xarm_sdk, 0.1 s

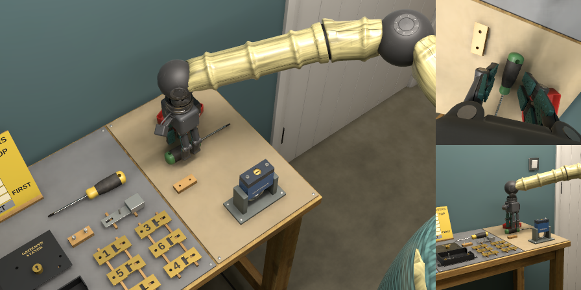R 705 336 52, 0 -1 -100, 94 35 0, 51. Camera -180 530 1262, 57 -18 -80, -31 -95 0
arm.set_servo_cartesian([704.8, 336.3, 52.1, 179.9, 0.5, 110.5])
arm.set_gripper_position(388)

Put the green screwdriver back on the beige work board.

arm.set_servo_cartesian([704.4, 336.0, 87.9, 180.0, 0.5, 110.4])
